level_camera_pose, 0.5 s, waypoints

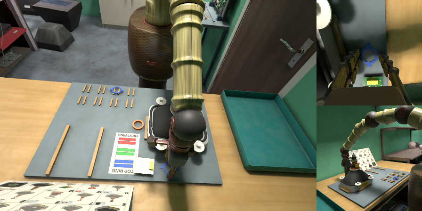R 106 605 234, 0 100 0, -8 0 -100, 50. Base. Camera 1400, 8 75 66, 99 -10 0
R526651309500600500492500400050 B500500500

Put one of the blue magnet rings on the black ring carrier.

R526652309500600501492501400034
